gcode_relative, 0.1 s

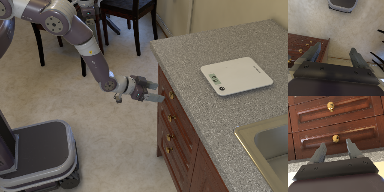R 648 -354 68, 86 0 -51, 0 100 0, 66. L 451 -25 199, 0 0 -100, 0 100 0, 94. Camera 383 -1112 830, 19 69 -70, 96 -29 -2

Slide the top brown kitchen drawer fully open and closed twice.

T1 G91 G1 X3.7 Y0.3 Z-1.5 A-0.1 B-0.1 C0.0 S66.0
